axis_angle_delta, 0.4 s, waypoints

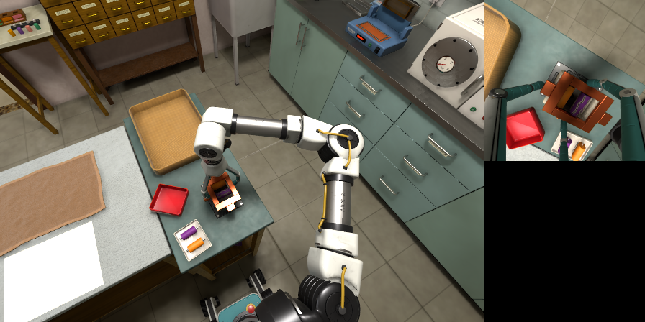R 531 -118 84, 5 -1 -100, -100 -5 -5, 104, tips 0 -54 200, 52 29 200, -53 29 200. Camera 155 -36 894, 45 -22 -87, -44 -90 0

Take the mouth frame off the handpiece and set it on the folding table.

position: 0.0 0.0 2.0; rotation: -0.01 1.00 -0.01 2.7; gripper: 8.9; thumb: 0.0 0.7 -0.1; index: -1.7 -0.5 -0.1; middle: 1.8 -0.6 0.0
